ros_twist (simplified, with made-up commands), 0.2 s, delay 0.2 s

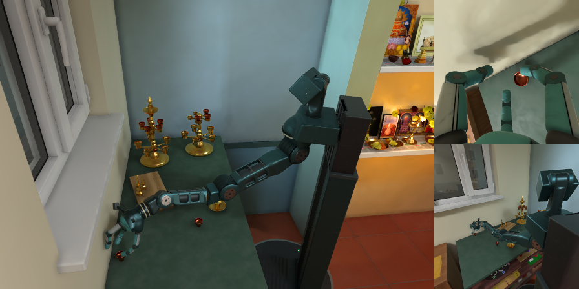R 692 490 81, 43 47 -77, -52 -57 -64, 57, tips 0 -37 152, 32 18 152, -32 18 152. Base. Camera 184 1200 1019, 17 -84 -51, -98 -21 3

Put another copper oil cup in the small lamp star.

twist: {linear: {x: 0.002, y: 0.004, z: -0.001}, angular: {x: 0.00, y: 0.00, z: 0.00}}
gripper: {position: 0.057}
thumb: {thumb_x: 0.000, thumb_y: 0.000, thumb_z: 0.000}
index: {index_x: 0.000, index_y: 0.000, index_z: 0.000}
middle: {middle_x: 0.000, middle_y: 0.000, middle_z: 0.000}
cmd_vel: {linear: {x: 0.000, y: 0.000}, angular: {z: 0.00}}
